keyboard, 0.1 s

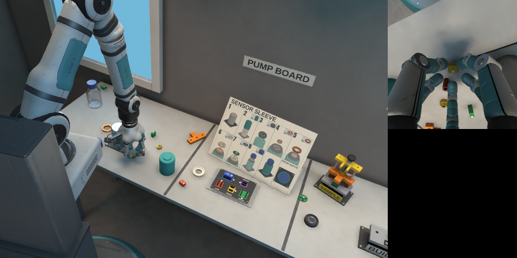R -190 953 913, 0 100 0, 21 0 98, 33, tips 0 -25 147, 24 -8 147, 14 20 146, -14 20 147, -24 -7 146. Base. Camera 1754, 4 67 74, 100 -6 0

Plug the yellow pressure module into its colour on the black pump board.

> f5 s1
